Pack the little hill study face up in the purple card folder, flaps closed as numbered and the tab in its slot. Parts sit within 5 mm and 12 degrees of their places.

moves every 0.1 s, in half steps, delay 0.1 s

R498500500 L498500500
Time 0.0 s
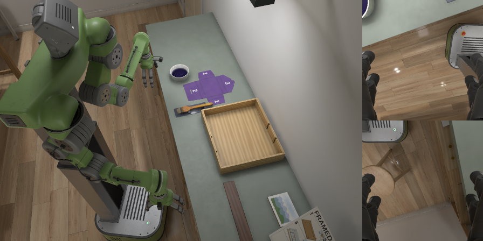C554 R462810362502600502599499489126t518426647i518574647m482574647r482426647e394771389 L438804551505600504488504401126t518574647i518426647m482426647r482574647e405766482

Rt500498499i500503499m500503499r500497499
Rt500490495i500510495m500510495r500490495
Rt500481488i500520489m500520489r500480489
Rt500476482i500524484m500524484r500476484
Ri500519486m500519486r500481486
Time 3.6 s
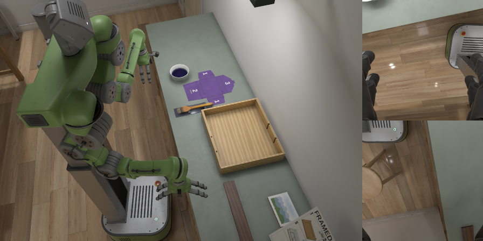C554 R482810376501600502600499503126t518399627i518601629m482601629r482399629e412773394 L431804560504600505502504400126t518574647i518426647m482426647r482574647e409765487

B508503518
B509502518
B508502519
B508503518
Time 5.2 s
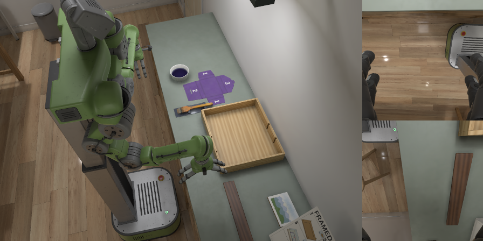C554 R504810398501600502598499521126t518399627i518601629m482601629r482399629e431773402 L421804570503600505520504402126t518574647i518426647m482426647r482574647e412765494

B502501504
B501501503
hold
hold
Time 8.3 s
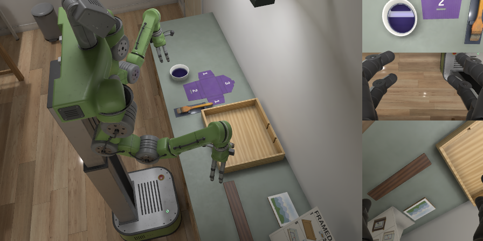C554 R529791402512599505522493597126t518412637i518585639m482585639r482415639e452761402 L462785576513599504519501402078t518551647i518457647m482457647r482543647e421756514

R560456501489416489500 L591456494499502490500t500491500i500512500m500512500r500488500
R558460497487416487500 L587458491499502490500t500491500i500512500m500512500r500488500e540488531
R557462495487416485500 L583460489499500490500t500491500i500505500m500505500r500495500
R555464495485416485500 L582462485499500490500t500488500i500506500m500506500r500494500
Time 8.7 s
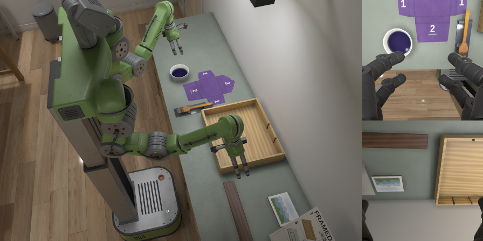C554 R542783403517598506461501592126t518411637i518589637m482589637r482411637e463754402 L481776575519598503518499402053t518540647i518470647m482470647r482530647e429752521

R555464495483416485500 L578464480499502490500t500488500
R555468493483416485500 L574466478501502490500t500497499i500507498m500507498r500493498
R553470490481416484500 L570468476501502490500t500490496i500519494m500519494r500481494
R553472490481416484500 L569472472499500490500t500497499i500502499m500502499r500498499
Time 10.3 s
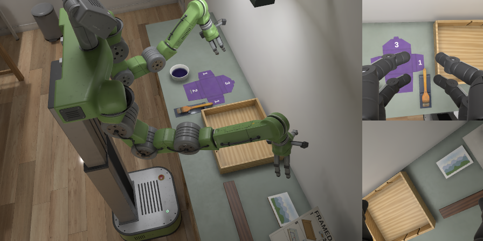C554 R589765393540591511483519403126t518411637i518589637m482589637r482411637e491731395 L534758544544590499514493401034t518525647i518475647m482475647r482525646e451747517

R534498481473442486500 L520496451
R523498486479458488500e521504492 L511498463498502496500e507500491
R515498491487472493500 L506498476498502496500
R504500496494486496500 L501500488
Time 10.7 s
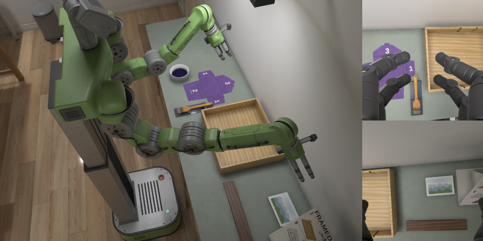C554 R596765389545589511521502402126t518411637i518589637m482589637r482411637e495731393 L539757535547588499513491401034t518525647i518475647m482475647r482525646e451748514

L498498498500500498500
hold
hold
hold
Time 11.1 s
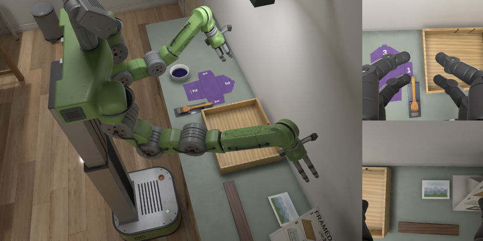C554 R597764389545588512525500403126t518411637i518589637m482589637r482411637e495731393 L539757534548588499513491401034t518525647i518475647m482475647r482525646e451749514

R498498500
hold
L496498502
hold
hold
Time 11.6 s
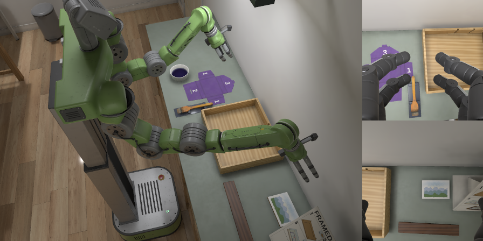C554 R597764389545588512525500403126t518411637i518589637m482589637r482411637e495731393 L539757534548588499513491401034t518525647i518475647m482475647r482525646e451749514

hold
R496500502 L496500500
R496506502e502498500 L496506500e508514503
R498516500 L498516500e508522503
R498524500e506532500 L498524502e506528502
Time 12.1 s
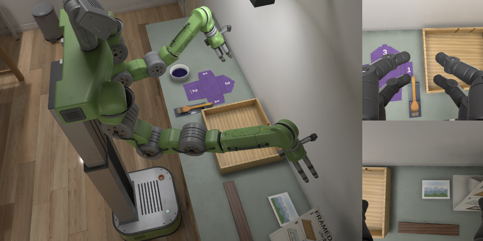C554 R597766389545588512525500403126t518411637i518589637m482589637r482411637e495732393 L539759534548588499513491401034t518525647i518475647m482475647r482525646e451751514

R498530500e506524499 L498532500e504532500
R496540502e504546500 L498540500e504540500
R496544502e504556500 L498546500e502546500
R496558502e504562500 L496558502e500554500
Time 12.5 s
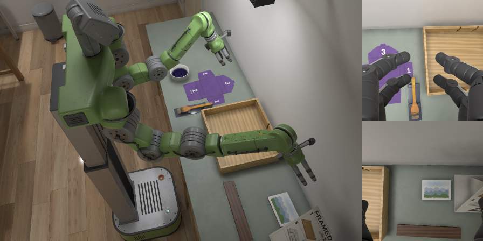C554 R597775389545588512525500403126t518411637i518589637m482589637r482411637e495742393 L539768534548588499513491401034t518525647i518475647m482475647r482525646e451760514

R498550500e502550500 L496554502e500552500
R498550500e502548500 L496550500e502550500
R498544500e504544500 L498544500e504546500
R496542500e504544500 L498542500e504544500
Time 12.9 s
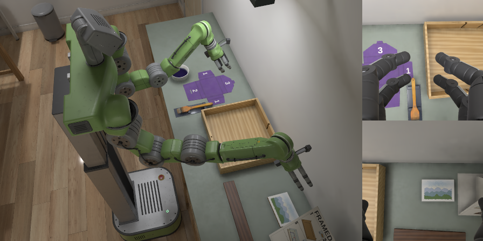C554 R597787389545588512525500403126t518411637i518589637m482589637r482411637e495752393 L539780534548588499513491401034t518525647i518475647m482475647r482525646e451770514

R496542502e502544500 L498542502e504544500
R496544502e502544502 L496544502e504544500
R498540502e504542500 L498542500e504542500
R498540500e504542500 L498542500e504542500
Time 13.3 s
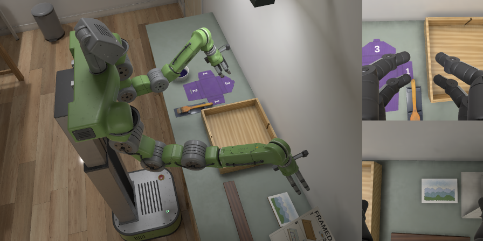C554 R597795389545588512525500403126t518411637i518589637m482589637r482411637e495762393 L539788534548588499513491401034t518525647i518475647m482475647r482525646e451780514

R498540500e504542500 L498540500e504542500
R498544500e502542500 L496542502e502544500
R498540500e502540500 L496540502e502542500
R496538502e502540500 L498540500e504540500
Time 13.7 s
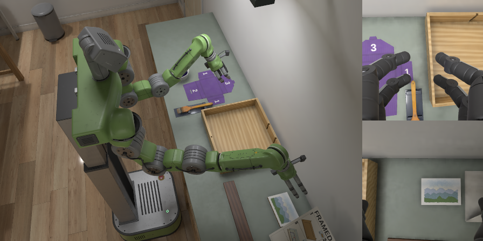C554 R597805389545588512525500403126t518411637i518589637m482589637r482411637e495771393 L539797534548588499513491401034t518525647i518475647m482475647r482525646e451789514

R496536502e502538500 L498538500e504540500
R498540500e502540500 L498540500e504540500
R498538500e504540500 L498538502e504540500
R498538500e504540500 L498540500e502542500
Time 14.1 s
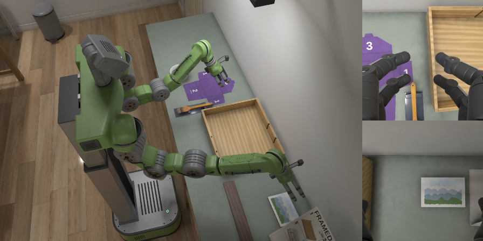C554 R597814389545588512525500403126t518411637i518589637m482589637r482411637e495779393 L539807534548588499513491401034t518525647i518475647m482475647r482525646e451797514

R498538502e502540502 L498540500e502540500
R496540502e502540502 L496540500e502540500
R496538500e502540500 L496538502e502540500
R498538500e502538500 L498538502e504540500
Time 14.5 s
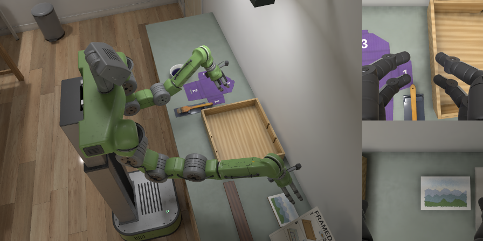C554 R597823389545588512525500403126t518411637i518589637m482589637r482411637e495788393 L539815534548588499513491401034t518525647i518475647m482475647r482525646e451806514

R498538500e504538500 L498538500e504540500
R498538502e502538500 L498538500e504540500
R498536500e502540500 L498538500e502538500
R498536500e502538500 L498536500e502536500
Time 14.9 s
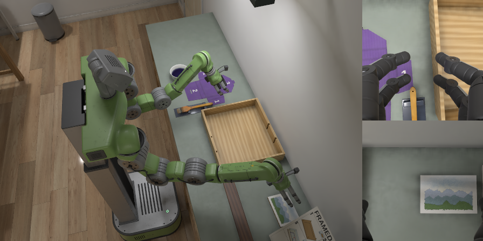C554 R597830389545588512525500403126t518411637i518589637m482589637r482411637e495796393 L539823534548588499513491401034t518525647i518475647m482475647r482525646e451814514

R498530500e502534500 L498532500e504534500
R496522502e504528500 L498524502e506530502
R496512502e504520500 L498514502e506520502
R498504500e504508500 Le504510502
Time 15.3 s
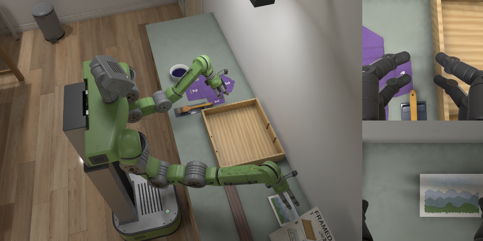C554 R597835389545588512525500403126t518411637i518589637m482589637r482411637e495802393 L539828534548588499513491401034t518525647i518475647m482475647r482525646e452820514

R498500500 L496500500
hold
hold
hold
R499514482
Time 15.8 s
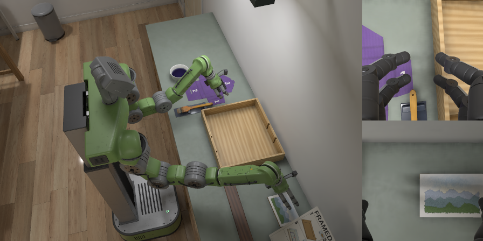C554 R597835389545588512525500403126t518411637i518589637m482589637r482411637e495802393 L539828534548588499513491401034t518525647i518475647m482475647r482525646e452820514

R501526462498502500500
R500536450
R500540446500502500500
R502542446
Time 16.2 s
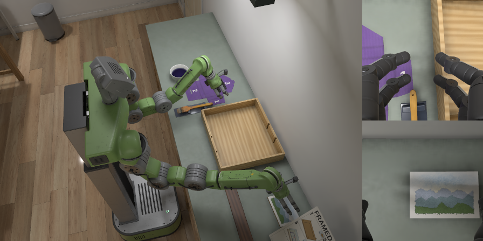C554 R598843379545589511524500403126t518411637i518589637m482589637r482411637e496805389 L539828534548588499513491401034t518525647i518475647m482475647r482525646e452820514

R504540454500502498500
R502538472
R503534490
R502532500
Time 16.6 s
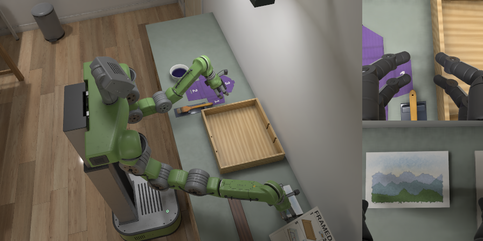C554 R599850372546588511523500403126t518411637i518589637m482589637r482411637e497807386 L539828534548588499513491401034t518525647i518475647m482475647r482525646e452820514

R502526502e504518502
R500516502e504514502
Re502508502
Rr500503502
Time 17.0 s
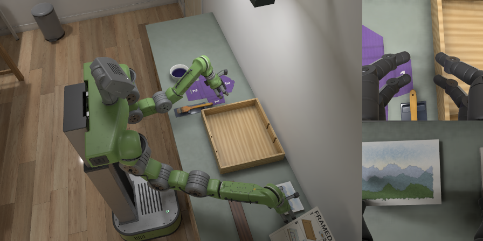C554 R600854373546588512523501403126t518411637i518589637m482589637r482408635e497809385 L539828534548588499513491401034t518525647i518475647m482475647r482525646e452821514

Rr500504503
R498502502t500497497i500504497m500504497r500501500
R498488504496502500500
R500474506t500497498
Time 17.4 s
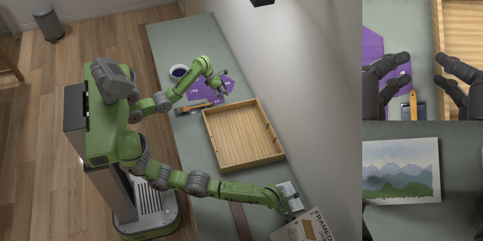C554 R600854373545588511523501403126t518409635i518591635m482591635r482409635e497809386 L539828534548588499513491401034t518525647i518475647m482475647r482525646e452821514

R505466516
R508466527498498500500r500499499
R515480537498496502500
R520492546
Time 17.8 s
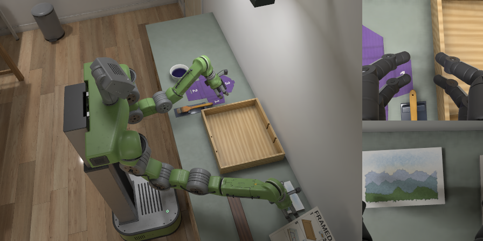C554 R602848378545589510524499403126t518407634i518593634m482593634r482409635e499806388 L539828534548588499513491401034t518525647i518475647m482475647r482525646e452821514

R522502548500498502500r500499500
R520506544
R514514527500498500500
R505522512
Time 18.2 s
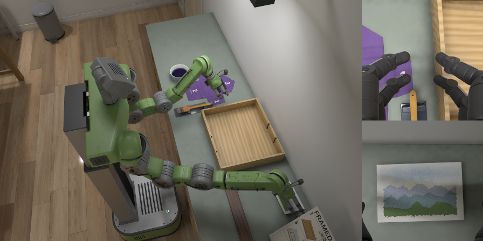C554 R606851386544589511525499403126t518407634i518593634m482593634r482408635e503804392 L539828534548588499513491401034t518525647i518475647m482475647r482525646e452821514

R502526502
R500526500
R498516500
hold
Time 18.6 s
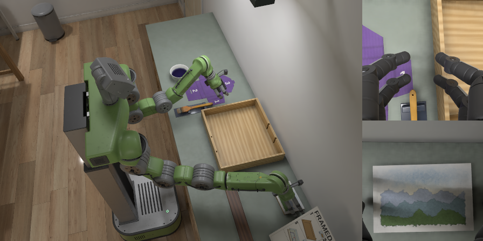C554 R607855387544589511525500403126t518407634i518593634m482593634r482408635e503806392 L539828534548588499513491401034t518525647i518475647m482475647r482525646e452821514

hold
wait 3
R496496502
hold
hold
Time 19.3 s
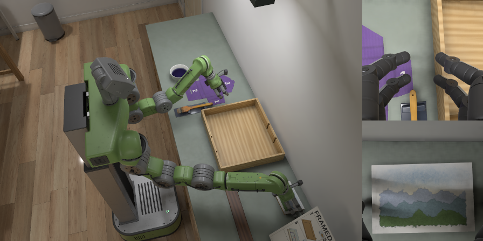C554 R606855387544589511525500403126t518407634i518593634m482593634r482408635e503806392 L539828534548588499513491401034t518525647i518475647m482475647r482525646e452821514

R498496500
hold
Rt500507505i500494504m500494504r500505503
R500498502t500512508i500489508m500489508r500511507
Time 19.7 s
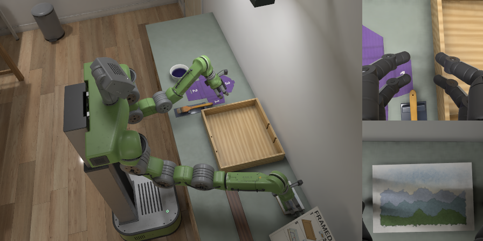C554 R607855387544589511525500403126t518411637i518590636m482590636r482410636e503806392 L539828534548588499513491401034t518525647i518475647m482475647r482525646e452821514

Rt500513508i500488508m500488508r500512508
R500498502t500511507i500488508m500488508r500511508
R500500500t500508505i500488506m500488506r500510506
Rt500507503i500489504m500501499r500499499
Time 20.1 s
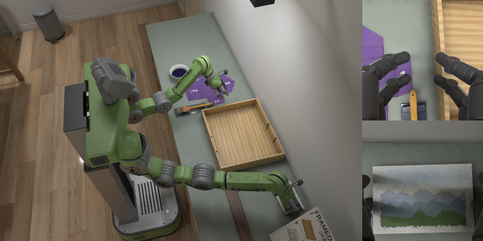C554 R607854387544589511525500403126t518424645i518577644m482581643r482418643e503806392 L539828534548588499513491401034t518525647i518475647m482475647r482525646e452821514

R500500502t500507501i500496502
R502500502i500496501m500502499r500499499
R502498502t500495498i500495502m500495503r500507503
Rt500498500i500487504m500487506r500514506
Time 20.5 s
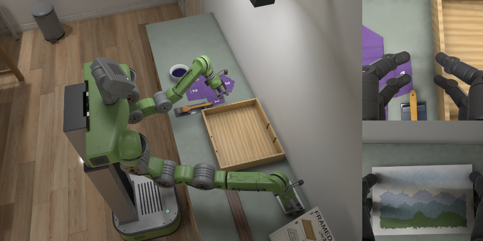C554 R608855387544589511525500403126t518427645i518569647m482582642r482419642e504805392 L539828534548588499513491401034t518525647i518475647m482475647r482525646e452821514

R500498502t500505502i500480504m500479507r500522508
Rt500510504i500478504m500476508r500524509
R498500502r500524508
Rt500504501i500486502m500477507
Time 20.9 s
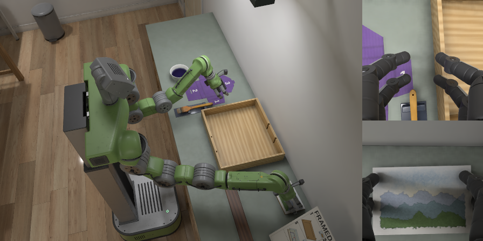C554 R608854387545589510525499403104t518435649i518556651m482579643r482419643e504805392 L539828534548588499513491401034t518525647i518475647m482475647r482525646e452821514

Rt500502500
hold
Ri500490501m500478507
hold
R496502502502498502500
hold
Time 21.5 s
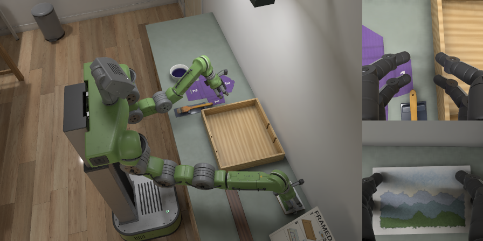C554 R608854387545589510525499403101t518437649i518554651m482579643r482419643e504805392 L539828534548588499513491401034t518525647i518475647m482475647r482525646e452821514

hold
R495482508
R495462514
R495442516
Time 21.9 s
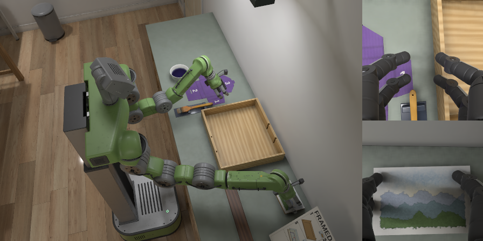C554 R608850389544589511526499403093t518437649i518546652m482579643r482420643e504804392 L539828534548588499513491401034t518525647i518475647m482475647r482525646e452821514

R492434519
R490430525
R485432531
R481438541
